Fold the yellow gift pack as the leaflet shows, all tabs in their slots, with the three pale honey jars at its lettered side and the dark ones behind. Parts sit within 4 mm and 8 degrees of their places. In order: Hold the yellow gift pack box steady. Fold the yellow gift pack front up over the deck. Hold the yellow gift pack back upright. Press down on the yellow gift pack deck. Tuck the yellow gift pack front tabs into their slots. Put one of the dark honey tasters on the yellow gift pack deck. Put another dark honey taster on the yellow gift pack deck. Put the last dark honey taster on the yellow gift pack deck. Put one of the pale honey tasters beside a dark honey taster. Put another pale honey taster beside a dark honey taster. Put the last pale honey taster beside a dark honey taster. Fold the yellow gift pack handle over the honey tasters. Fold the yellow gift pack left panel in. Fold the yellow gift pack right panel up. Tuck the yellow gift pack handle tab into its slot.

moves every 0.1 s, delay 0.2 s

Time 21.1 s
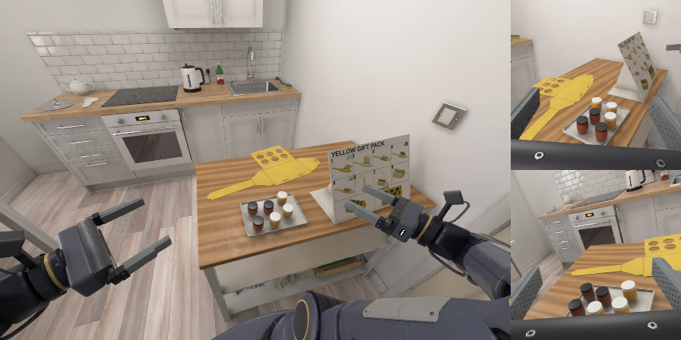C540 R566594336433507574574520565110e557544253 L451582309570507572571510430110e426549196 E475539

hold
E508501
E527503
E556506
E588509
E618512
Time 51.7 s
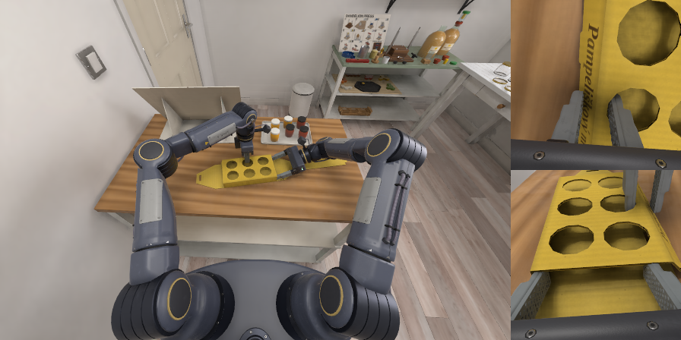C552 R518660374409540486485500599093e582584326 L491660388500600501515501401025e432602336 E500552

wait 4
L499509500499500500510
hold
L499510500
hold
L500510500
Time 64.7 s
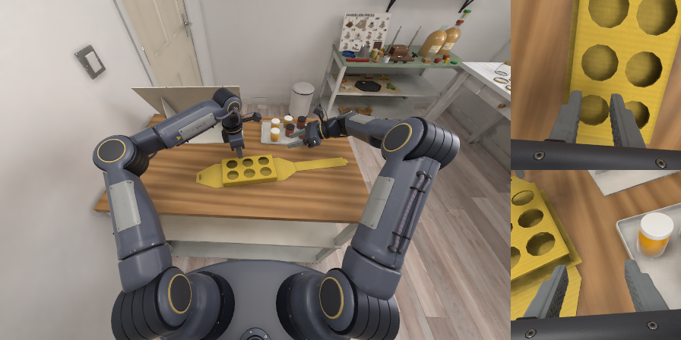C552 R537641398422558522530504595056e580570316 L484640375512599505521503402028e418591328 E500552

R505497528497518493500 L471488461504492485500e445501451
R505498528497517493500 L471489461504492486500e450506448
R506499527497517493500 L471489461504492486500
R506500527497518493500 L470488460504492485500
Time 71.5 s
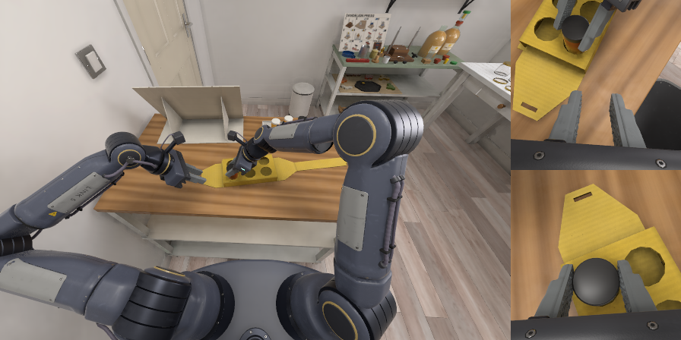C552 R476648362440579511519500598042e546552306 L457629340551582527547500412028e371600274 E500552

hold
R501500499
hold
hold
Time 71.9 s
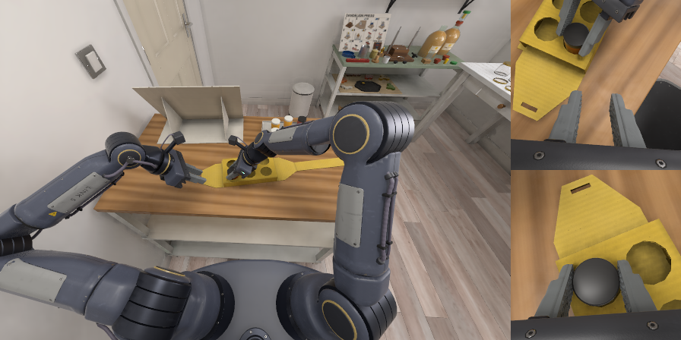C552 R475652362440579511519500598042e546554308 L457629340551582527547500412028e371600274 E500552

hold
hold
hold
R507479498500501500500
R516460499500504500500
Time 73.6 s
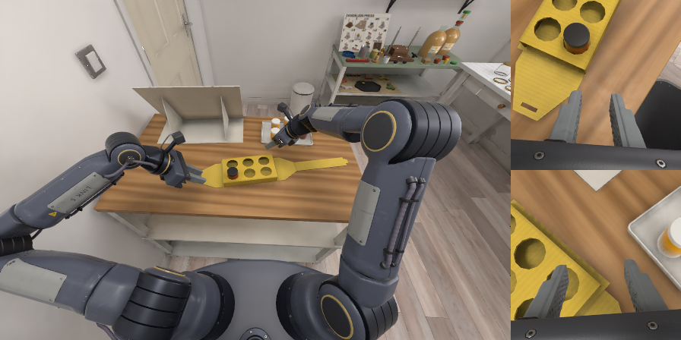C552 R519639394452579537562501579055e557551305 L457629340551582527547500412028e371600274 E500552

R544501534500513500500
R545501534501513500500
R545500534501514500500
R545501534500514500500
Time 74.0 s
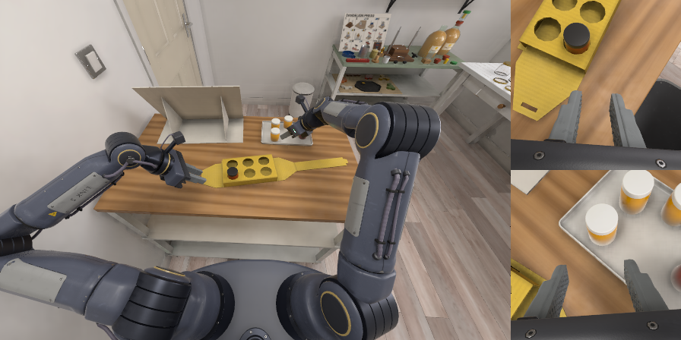C552 R538640408460580545576500565055e559557311 L457629340551582527547500412028e371600274 E500552

R543501533500513500500
R542501532500513500500
R526500519501508500500
R510500506
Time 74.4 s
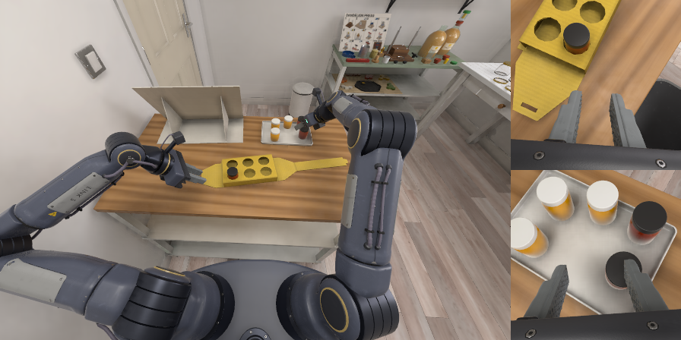C552 R556641423470580552587500550055e560565319 L457629340551582527547500412028e370600274 E500552

hold
hold
hold
hold
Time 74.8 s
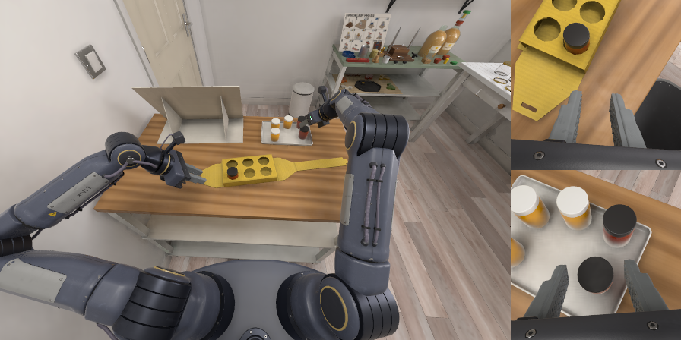C552 R561641426472579554589500545055e561569322 L457629340551582527547500412028e370600274 E500552

R497512502
R494524504
R495528504
R498520503500501500460
R500511501500501500460
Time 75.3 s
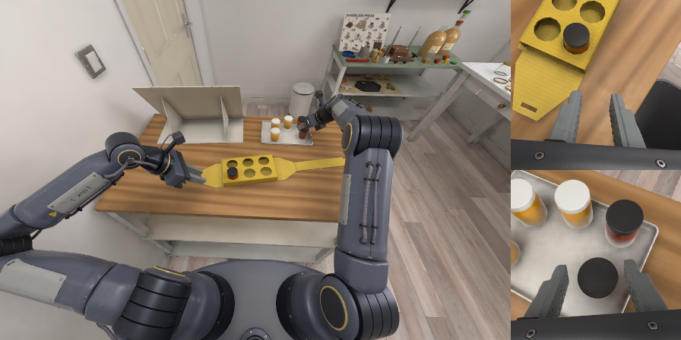C552 R559648428472580554589500545055e561571324 L457629340551582527547500412028e370600274 E500552

R499505500500500500460
R500501499500500500460
R500500499500500500490
R500500499500500500490
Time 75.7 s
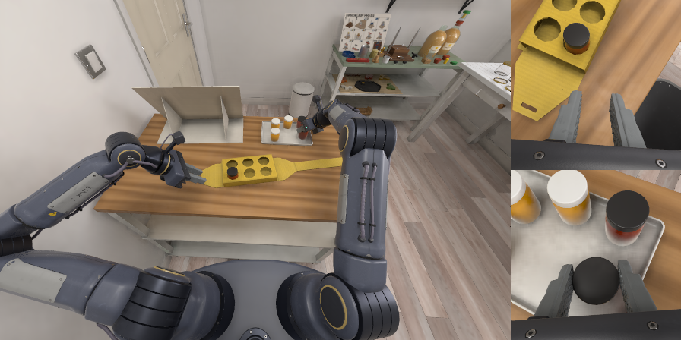C552 R558652429473580554589500545043e561574326 L457629340551582527547500412028e370600274 E500552

R500500499500500500490
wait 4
R498480497500496500500
R494461493500491500500
R483461483501488500500
R471477471500487500500
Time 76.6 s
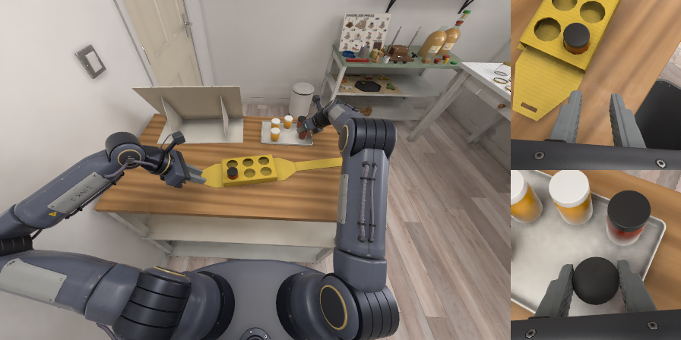C552 R558650428472580553589500547043e561574325 L457629340551582527547500412028e370600274 E500552

R463492464500488500500
R461498461500487500500
R461501461500487500500
R461501461500487500500
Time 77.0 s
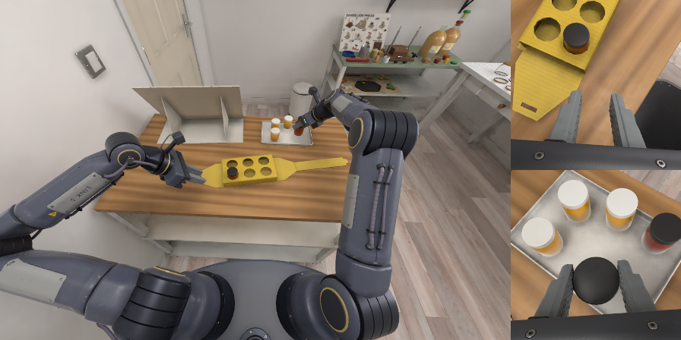C552 R547639418463579548579500561043e560563317 L457629340551582527547500412028e370600274 E500552

R461501461499488500500
R462501461499488500500
R461501461500488501500
R461501461500487501500
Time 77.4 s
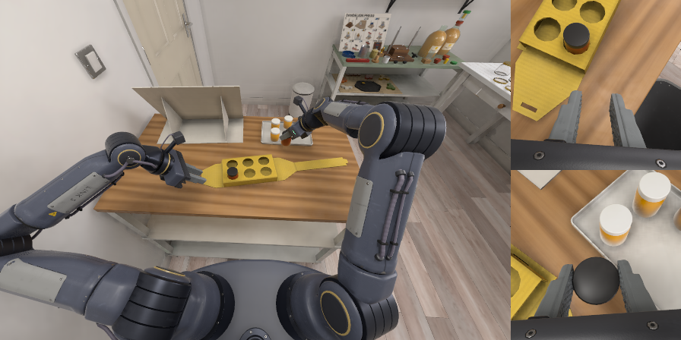C552 R531640402455580541567499574043e560555309 L457629340551582527547500412028e371600274 E500552

R462501462500488500500
R461502460500487500500
R462501460500487500500
R463501461499488500500
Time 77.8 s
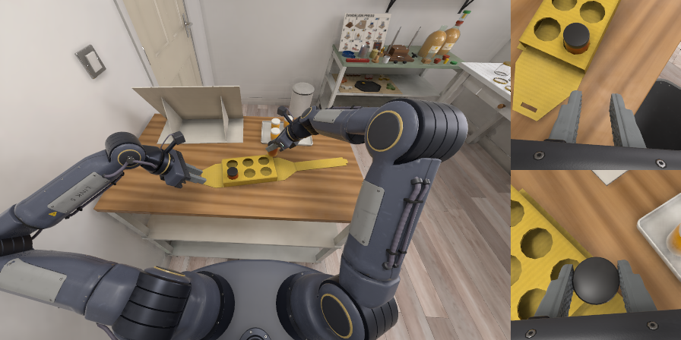C552 R515641387449579532553500585043e558551304 L457629340551582527547500412028e371600274 E500552

R463501462499488500500
R464501463500488500500
R478500476
hold
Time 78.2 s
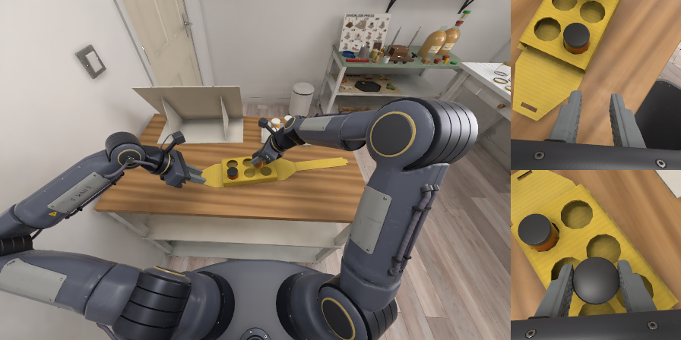C552 R498642371444580522537500593043e556548300 L457629340551582527547500412028e371600274 E500552

R501499499
hold
R501501499
R501509499
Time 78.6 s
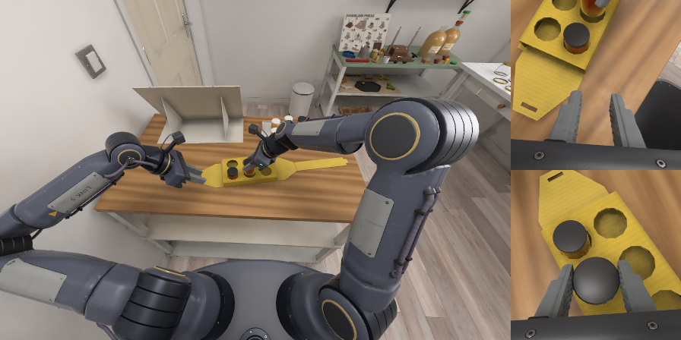C552 R493642365443580519531500595043e555547298 L457629340551582527547500412028e371600274 E500552

R501518499
R501521500
R501518499500499501500
R501513499
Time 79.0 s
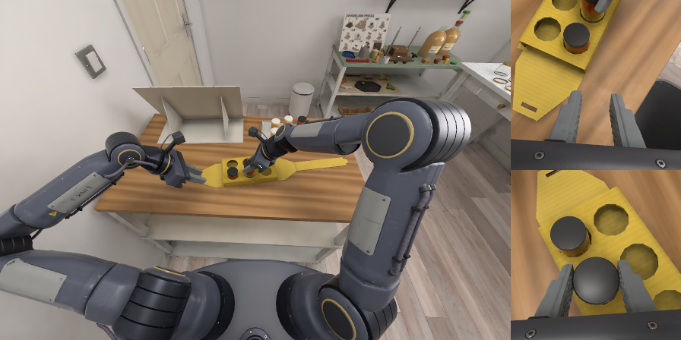C552 R493646365443580519531500595043e555549301 L457629340551582527547500412028e371600274 E500552

R501507499500500500513
hold
R501500499
hold
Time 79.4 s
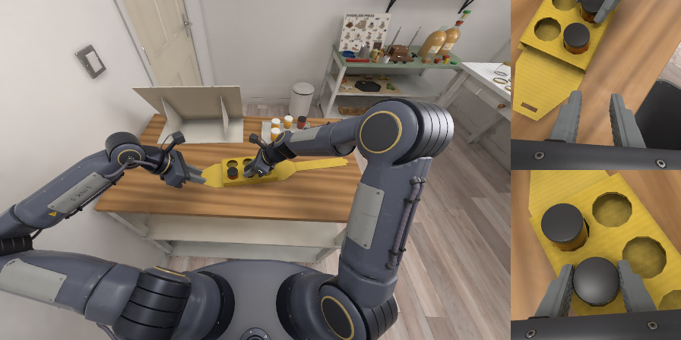C552 R492652365442580518530500595043e555551305 L457629340551582527547500412028e371600274 E500552

hold
hold
hold
hold
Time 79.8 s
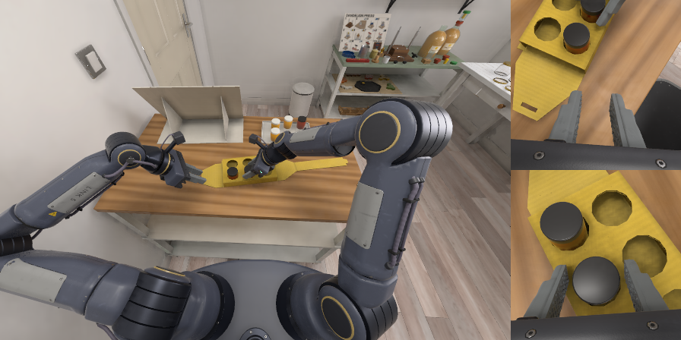C552 R492652365443580519531500595056e555551305 L457629340551582527547500412028e371600274 E500552

R507478497500502500500
R514460498500506500500
R521461508501511501500 L501499498
R526477522501516501500
R531490535501518501500
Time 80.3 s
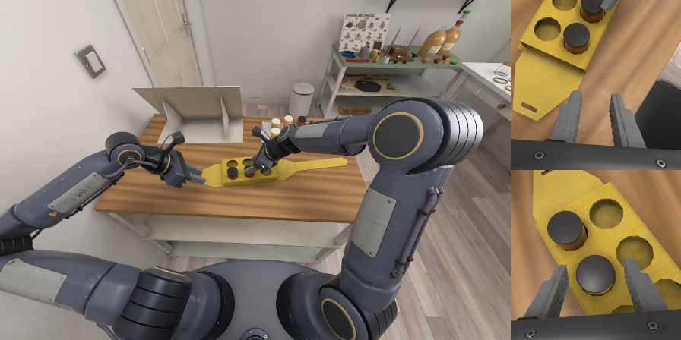C552 R496642365444580522536500593056e556547299 L457629340551582527547500412028e371600274 E500552

R534497542501519501500
R535501544501519500500
R536501545501519500500
R535501544501518501500
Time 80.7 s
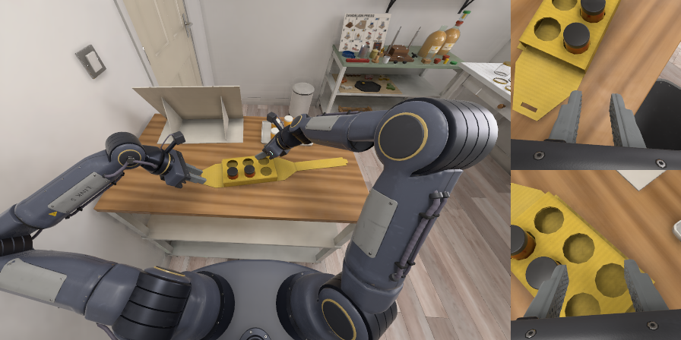C552 R509638380450578537559499581056e557546296 L457629340551582527547500412028e371600274 E500552

R535501544501518501500
R536501544501519500500
R535500543502519500500
R536501544502519500500
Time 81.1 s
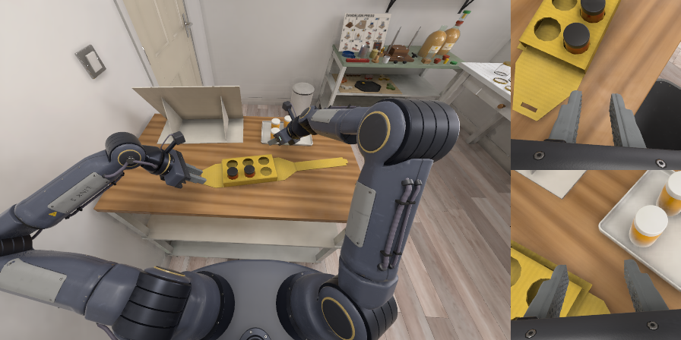C552 R523639399461578549578500563056e554550303 L457629340551582527547500412028e371600274 E500552

R536501544502519501500
R536501543501519501500
R536500543501519501500
R536501543501518500500
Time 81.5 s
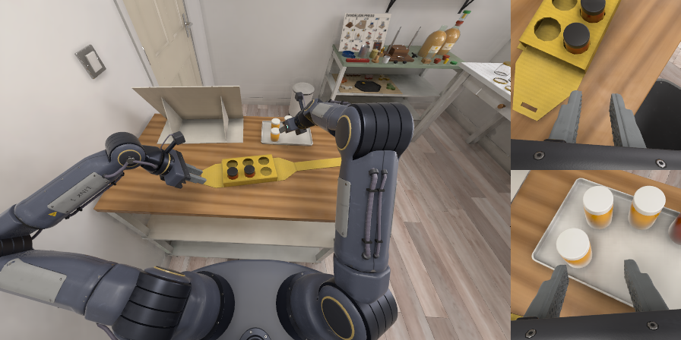C552 R538640417475577559592499539056e550557312 L457629340551582527547500412028e371600274 E500552

R537501543502519500500
R537501542502519500500
R533500539502517500500
R521501524501511500500
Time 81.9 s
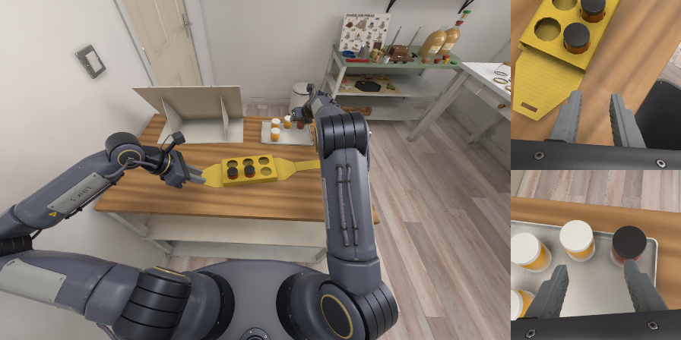C552 R553640435492576564599500513056e544570323 L457629340551582527547500412028e371600274 E500552

hold
hold
hold
R501513504
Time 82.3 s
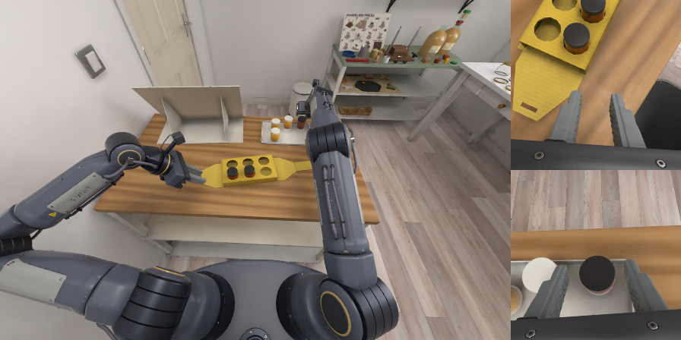C552 R560641444500576565600500500056e544582330 L457629340551582527547500412028e371600274 E500552

R501525509
R501529508
R501519505500500501460
R500511502501500501460
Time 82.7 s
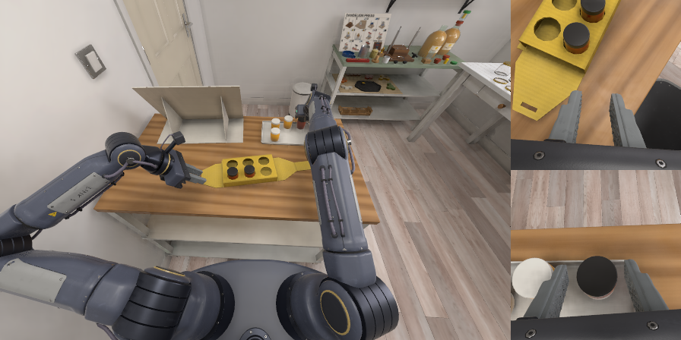C552 R560648447500576565600499500056e545586332 L457629340551582527547500412028e371600274 E500552

R501505500501500500460
hold
R501500498500500500460
R501500498500500500490
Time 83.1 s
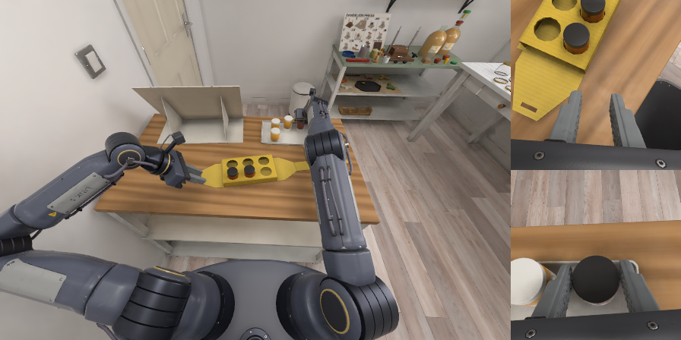C552 R560652448500575566600500500043e545590334 L457629340551582527547500412028e371600274 E500552

R501499499500500500490
R501499499500500500490
hold
hold
